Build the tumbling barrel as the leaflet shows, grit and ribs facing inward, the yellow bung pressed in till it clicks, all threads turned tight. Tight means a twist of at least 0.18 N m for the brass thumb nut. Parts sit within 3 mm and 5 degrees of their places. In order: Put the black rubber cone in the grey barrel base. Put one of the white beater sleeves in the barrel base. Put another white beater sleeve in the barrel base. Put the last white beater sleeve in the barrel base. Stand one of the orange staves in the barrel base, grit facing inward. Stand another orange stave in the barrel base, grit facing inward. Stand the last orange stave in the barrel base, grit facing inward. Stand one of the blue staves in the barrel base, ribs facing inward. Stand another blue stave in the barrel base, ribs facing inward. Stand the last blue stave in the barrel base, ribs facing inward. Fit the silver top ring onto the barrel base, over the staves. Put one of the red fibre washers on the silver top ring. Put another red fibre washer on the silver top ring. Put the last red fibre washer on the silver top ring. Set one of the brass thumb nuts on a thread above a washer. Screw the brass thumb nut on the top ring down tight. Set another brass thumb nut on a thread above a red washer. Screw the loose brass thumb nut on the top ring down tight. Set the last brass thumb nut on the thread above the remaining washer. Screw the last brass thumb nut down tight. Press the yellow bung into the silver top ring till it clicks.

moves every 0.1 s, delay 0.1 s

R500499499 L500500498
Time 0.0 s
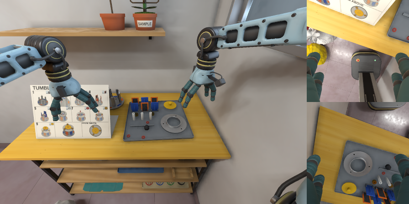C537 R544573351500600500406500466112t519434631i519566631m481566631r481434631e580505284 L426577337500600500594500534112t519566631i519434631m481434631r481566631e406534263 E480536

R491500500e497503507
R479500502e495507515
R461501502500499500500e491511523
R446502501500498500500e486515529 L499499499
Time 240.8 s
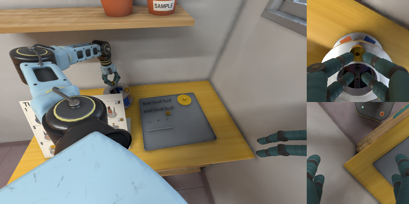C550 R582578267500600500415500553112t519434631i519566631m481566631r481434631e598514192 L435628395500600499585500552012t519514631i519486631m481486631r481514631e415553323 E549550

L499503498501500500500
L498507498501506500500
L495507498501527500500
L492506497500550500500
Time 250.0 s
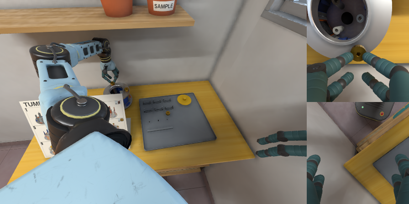C550 R582578267500600500415500553112t519434631i519566631m481566631r481434631e598514192 L431629404500600500404500470013t519515631i519485632m481486631r481515631e422554330 E549550

L496507497500472500500
L502507499500512500500
L508506501500545500500i500500499
L511505501500568500500
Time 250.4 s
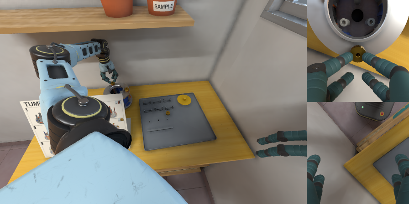C550 R582578267500600500415500553112t519434631i519566631m481566631r481434631e598514193 L430630404500600500408500461013t519514630i519485631m481486631r481515631e422555331 E549550

L513505500500579500500t500501501
L513505498500583500500i500501500
L513505495500584500500m500502500r500498500
L512505492501585500500t500498499i500507498m500507498r500493498e495500496
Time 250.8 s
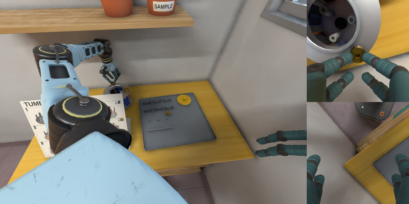C550 R582578267500600500415500553112t519434631i519566631m481566631r481434631e598514193 L434630404499600499409500541013t519514630i519485631m481486631r481514631e423555331 E549550

L510505490500585499500t500495498i500511496m500511496r500489496e493499494
Re500503500 L508505488500585499500i500510497m500508497r500491497e490500492
Re499498500 L505505487500584499500i500508497r500496498e490499491
L502505486500584499500i500506498m500502499e489498491
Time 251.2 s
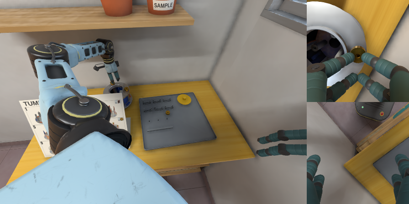C550 R582577267500600500415500553112t519434631i519566631m481566631r481434631e597514193 L436629401499600500473500596009t519513629i519487630m481493629r481507629e420554329 E549550

L499505486500584499500t500497500m500501500r500500499e489497491
L496505486499585499500t500498500i500505499r500501500e489497491
L493505487499585499500m500500499e490498491
L491505489499585499500i500505499m500499500e491499492
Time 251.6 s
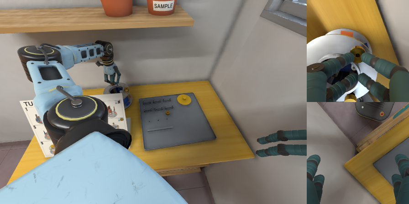C550 R582578267500600500415500553112t519434631i519566631m481566631r481434631e597514193 L436630397499600501556500583009t519512629i519487630m481493629r481508628e417553326 E549550

L489505491499585499500i500504499e493499493
L487505494499585500500t499499500e495499495
L486505497499585500500e497500497
L486505500499585500500e499501499
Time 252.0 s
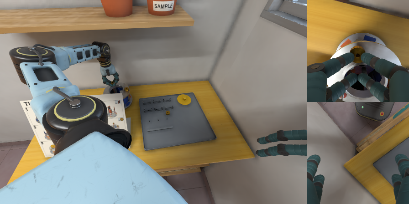C550 R582578267500600500415500553112t519434631i519566631m481566631r481434631e597514194 L433630395500600501599500510009t518512629i519487630m481492629r481508628e415553324 E549550

L486505503499585500500e502502502
L488505506499585500500e504503505
L490504507499579501500e505503506
L493500506499558501500t500498500i500505499m500501500r500499500
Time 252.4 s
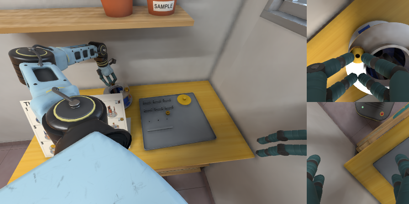C550 R582578267500600500415500553112t519434631i519566631m481566631r481434631e597514194 L429630397501600501572500431009t518512629i519487630m481492629r481508628e415553324 E549550

L497496503499529501500
L501496498499489501500
L505496494500456500500
L508497491500434500500t501499500i500502500m500499501r500501501
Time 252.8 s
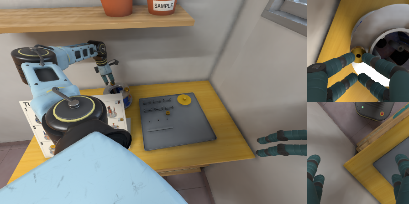C550 R582578267500600500415500553112t519434631i519566631m481566631r481434631e598514192 L429629396500600500566500425008t518513630i519489630m481493629r481508629e415553323 E549550

L510497491500423500500i500500499m500497501r500503501
L512498493500419500500t501500500i500499500m500497501r500503501e499499500
L513499496500418500500m500497501r500503501e500502501
L514499500500417500500t500502501i500497502m500495502r500505502
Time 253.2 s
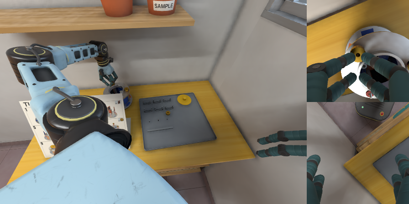C550 R582578267500600500415500553112t519434631i519566631m481566631r481434631e598514192 L432629395500600500600500496008t519513630i519488630m481490630r481510630e414552323 E549550

L513500503500417500500
L512499506500417500500i500498501m500497501r500503501
L510499507500417500500m500498500
L508499509500417500500i500499500
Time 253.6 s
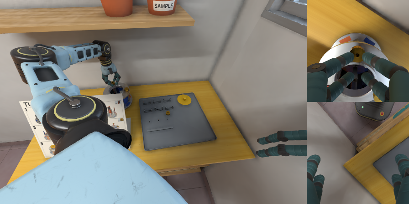C550 R582578267500600500415500553112t519434631i519566631m481566631r481434631e598514192 L436629396500600500567500574012t519514631i519486631m481486631r481514631e416553325 E549550

L505499510500417500500
L502499511500417500500
L499499512500417501500
L496499511500417501500
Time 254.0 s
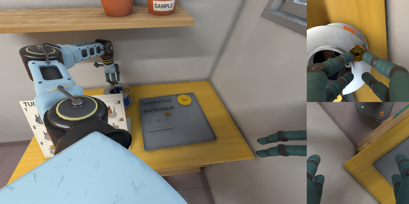C550 R582578267500600500415500553112t519434631i519566631m481566631r481434631e598514192 L437629400500600500487500599013t519514631i519485631m481485631r481514631e419553328 E549550

L494499511500417500500
L492500509500417500500
L490499507501417500500
L488499504500417501500
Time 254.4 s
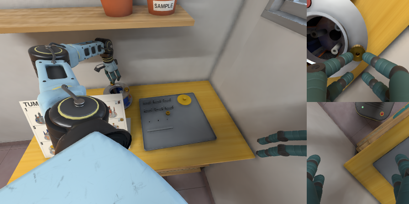C550 R582578267500600500415500553112t519434631i519566631m481566631r481434631e598514192 L435629403500600500416500554013t519514631i519485631m481485631r481514631e422554330 E549550

L487499501500417501500
L487499498500417500500
L487499496501422500500
L491499496501443500500
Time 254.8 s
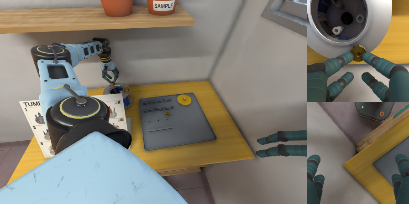C550 R582578267500600500415500553112t519434631i519566631m481566631r481434631e598514192 L431629404500600500404500470013t519514631i519485631m481485631r481514631e422554330 E549550

hold
L498499497500486500500
hold
hold
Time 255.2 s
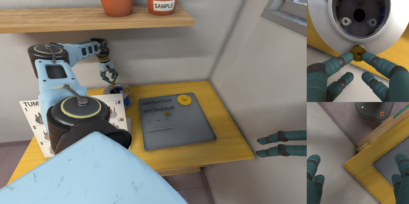C550 R582578267500600500415500553112t519434631i519566631m481566631r481434631e598514192 L430629403500600500417500445013t519514631i519485631m481485631r481514631e421554329 E549550

hold
L499503498
L500506498500504500500
L503507500500524500500
L507506501500547500500
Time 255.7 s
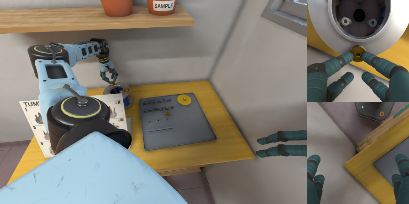C550 R582578267500600500415500553112t519434631i519566631m481566631r481434631e597514193 L429629403500600500416500446012t519514631i519485631m481485631r481514631e422554330 E549550

L511506501500567500500
L513506500500578500500t500502501i500501500
L514506497500582500500
L513506495501584500500
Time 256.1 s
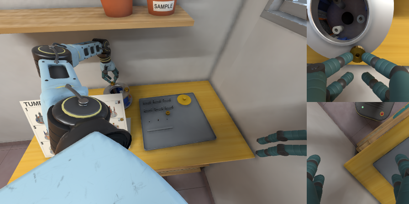C550 R582578267500600500415500553112t519434631i519566631m481566631r481434631e597514193 L432630404500600499400500508012t519514630i519485631m481485631r481514631e423555331 E549550

L512506492501584500500t500502502
L510506490500584499500
L507506488500584499500
L505506486499584499500
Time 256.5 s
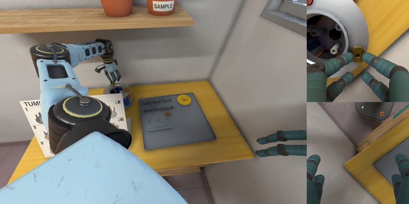C550 R582578267500600500415500553112t519434631i519566631m481566631r481434631e597514193 L436629402499600500442499581012t519514631i519486631m481485631r481514631e421554330 E549550

L502506486500584499500t499503501i500500501
L499506485499584499500e489496491
L496506486499584499500e490497492
L494506487499584499500e491499493
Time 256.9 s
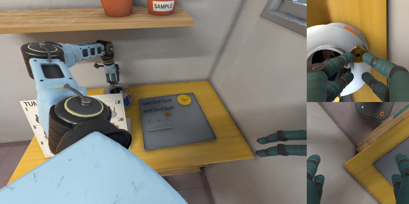C550 R582578267500600500415500553112t519434631i519566631m481566631r481434631e597514193 L436629399499600501525499597012t518515631i519486631m481485631r481514631e418551327 E549550

L491506489499584499500t500502502
L490506491499584499500i500499501
L488506493498584500500
L487507496498584500500i500499501
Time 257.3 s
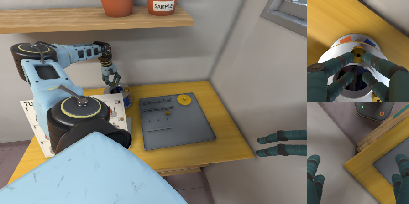C550 R582578267500600500415500553112t519434631i519566631m481566631r481434631e597514194 L434629396500600502590499544012t518514631i519486631m481485631r481514631e415550325 E549550

L486507499498584500500t500503501i500499500
L486507501498584500500
L487507504499584501500t500504501
L489506506499580501500
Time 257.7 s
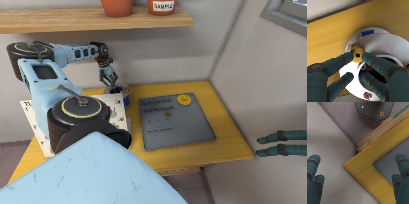C550 R582578267500600500415500553112t519434631i519566631m481566631r481434631e597514194 L430630396501600501591500459012t519514631i519485631m481485631r481514631e415550325 E549550

L492502506499560501500
L496498503499533501500
L500497498499493501500t500505502e498503499
L504497493499459501500i500499501
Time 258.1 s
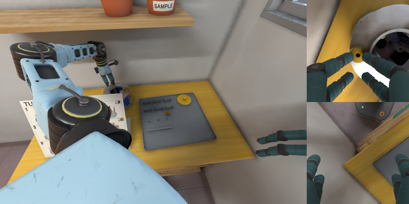C550 R582578267500600500415500553112t519434631i519566631m481566631r481434631e597514193 L428629397501600500554500416013t519515631i519486631m481485631r481514631e416550325 E549550

L508498491500435500500
L511498491500424500500
L513498493500419500500t500498499i500501500
L514499496500418500500t500497499
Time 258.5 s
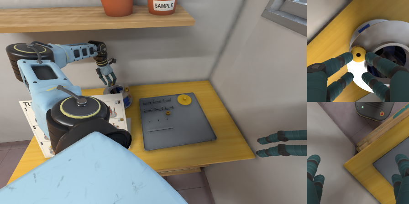C550 R582578267500600500415500553112t519434631i519566631m481566631r481434631e598514192 L430629395500600500593500463018t519518633i519485632m481485631r481514631e415550323 E549550

L513499500500417500500t500497499i500501499
L513500502500417500500t500498499
L511499505500417500500
L510499507500417500500
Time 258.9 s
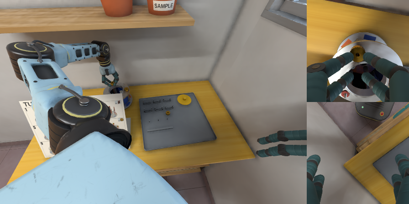C550 R582578267500600500415500553112t519434631i519566631m481566631r481434631e598514192 L434629395500600500588500547013t519515631i519486631m481485631r481514631e416550324 E549550

L508499509500417500500
L506499511500417500500
L502499512500417500500
L499500512500417500500
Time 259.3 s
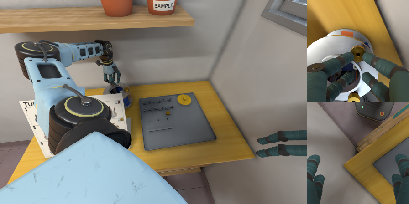C550 R582578267500600500415500553112t519434631i519566631m481566631r481434631e597514192 L437629398500600500521500598013t519515631i519486631m481485631r481514631e419551327 E549550

L496499511500417501500
L494499510500417501500
L492499508500417501500
L490499507501417500500
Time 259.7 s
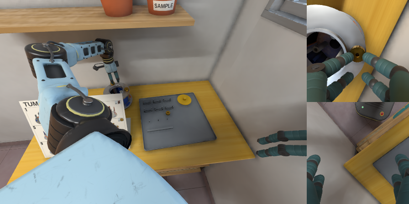C550 R582578267500600500415500553112t519434631i519566631m481566631r481434631e598514192 L436629402500600500439500579013t519515631i519486631m481485631r481514631e422553330 E549550

L488499504501417500500
L487499502501417500500
L487499498500417500500
L488500496500421500500
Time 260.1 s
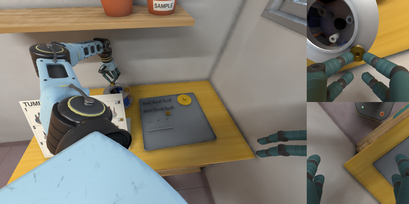C550 R582578267500600500415500553112t519434631i519566631m481566631r481434631e598514192 L432629404500600500400500504013t519515631i519486631m481485631r481514631e422553330 E549550

L491504495500441500500
L495507497500468500500
L501507499500508500500
L506506502500542500500i500499501
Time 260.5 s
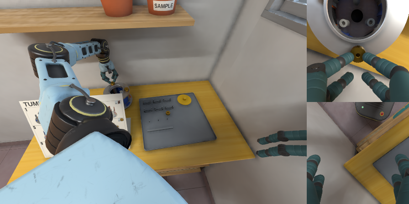C550 R582578267500600500415500553112t519434631i519566631m481566631r481434631e597514193 L430630403500600500415500448012t519515631i519486630m481485631r481514631e422553330 E549550

L510506502500566500500
L513506500500578500500
L513506497500583501500t500500501
L513506495501584501500
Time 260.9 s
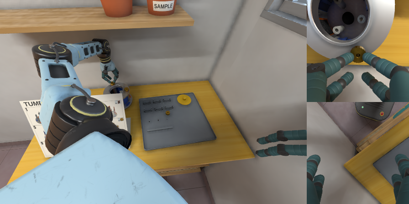C550 R582578267500600500415500553112t519434631i519566631m481566631r481434631e597514193 L432630404501600500400501507012t519515631i519486630m481485631r481514631e423554331 E549550

L511506492501585500500i500498502
Re500500501 L510506490500585500500e493499494
L507506488500585499500
L505506486500585499500
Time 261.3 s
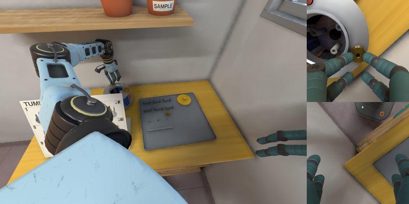C550 R582578267500600500415500553112t519434631i519566631m481566631r481434631e597514193 L435630402499600500441500581012t519515631i519487631m481485631r481514631e421553330 E549550

L502506486500584499500i500497502
L499506485500584499500
L496506486499584499500
L493507487499585499500
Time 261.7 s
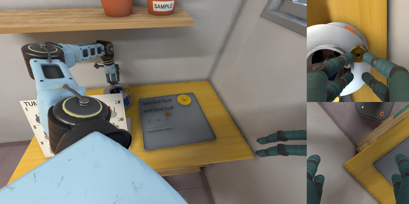C550 R582578267500600500415500553112t519434631i519566631m481566631r481434631e597514193 L436630399499600501524499597012t519515631i519487631m481485631r481514631e418552327 E549550

L491507489499585499500i500496502
L489507491499585499500e493498493
L487507493499585500500i500496502e494500494
L486507496499585500500e496503497
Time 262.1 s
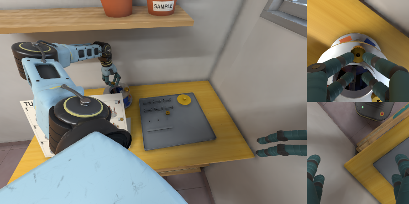C550 R582578267500600500415500553112t519434631i519566631m481566631r481434631e597514194 L434630396500600501590500544012t519515631i519486631m481485631r481514631e416550325 E549550

L486507499499585500500
L486506502498585500500t499500500i500496502
L487506505498584500500
L489506507498580500500i500496502
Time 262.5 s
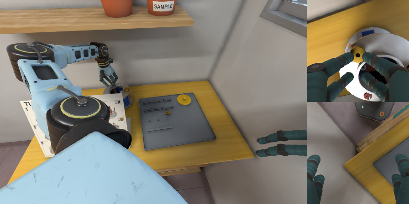C550 R582578268500600500415500553112t519434631i519566631m481566631r481434631e597514194 L430630396500600501591501459012t519514631i519486631m481485631r481514631e415551325 E549550

L492502506498560500500i500495502
L495498503499537500500
L498497501
hold
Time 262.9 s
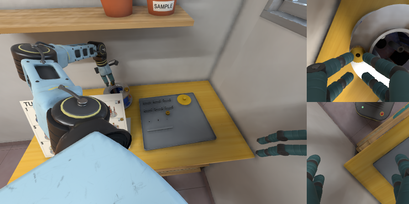C550 R582578267500600500415500553112t519434631i519566631m481566631r481434631e597514193 L428630397501600500553500415013t518514631i519485631m481485631r481514631e416551325 E549550

hold
L500498498i500502499
Lt501500500i500503499
Li500503499
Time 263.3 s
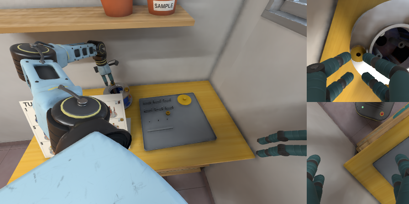C550 R582578267500600500415500553112t519434631i519566631m481566631r481434631e598514192 L428629397500600500549500413016t518514631i519482632m481485631r481514631e416551324 E549550

L501499498500497500500i500502499
L503499496500477501500
L506499493500453501500
L508499491500433501500
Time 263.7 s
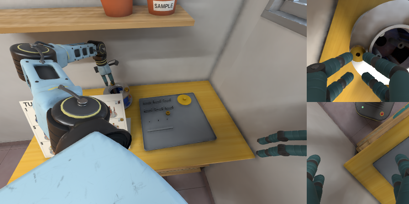C550 R582578267500600500415500553112t519434631i519566631m481566631r481434631e598514192 L428629396500600500558500418013t519515631i519485631m481485631r481514631e416550324 E549550

L510499491500423500500e498499499
L512499494500419500500e499502499
L513499497500418500500
L513499500500417500500
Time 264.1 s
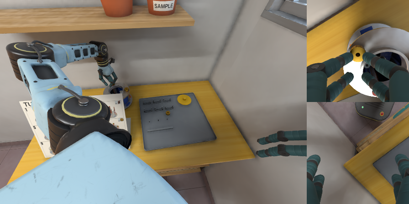C550 R582578267500600500415500553112t519434631i519566631m481566631r481434631e598514192 L431629394500600500599500483013t519515631i519485631m481485631r481514631e415550324 E549550

L513499502500417500500
L512499505500417500500
L510499507500417500500
L508499509500417500500
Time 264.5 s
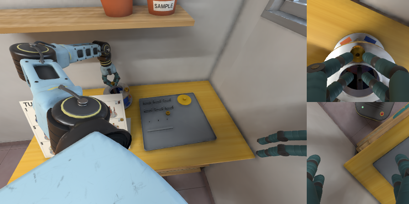C550 R582578267500600500415500553112t519434631i519566631m481566631r481434631e598514192 L435629396500600499577500564013t519515631i519485631m481485631r481514631e417551325 E549550

L505499510500417500500
L502500511500417500500
L500500512500417501500
L497499512501417501500
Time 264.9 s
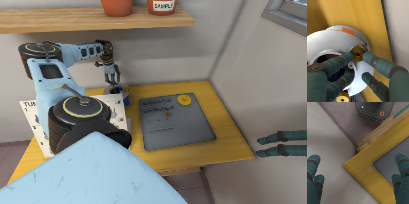C550 R582578267500600500415500553112t519434631i519566631m481566631r481434631e598514192 L437629399501600500500500600013t519515631i519485631m481485631r481514631e420552328 E549550

L494499511501417501500
L492499509501417500500
L490499506500417500500
L488499504500417500500
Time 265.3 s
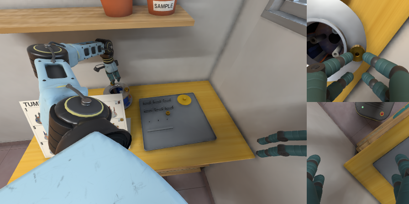C550 R582578267500600500415500553112t519434631i519566631m481566631r481434631e597514192 L435629403500600500424500564013t519515631i519485631m481485631r481514631e422554330 E549550

L487499501500417500500
L487499498500417500500
L487500496500420500500
L491503496500441500500
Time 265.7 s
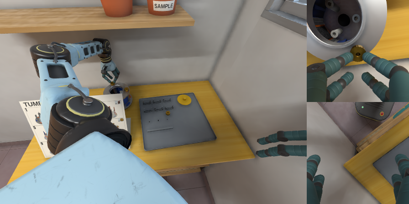C550 R582578267500600500415500553112t519434631i519566631m481566631r481434631e598514192 L431629403500600500401500483013t519515631i519485631m481485631r481514631e422554330 E549550

L495507497500468500500
L501507499500508500500
L507506501500542500500
L511506502500566500500i500501500
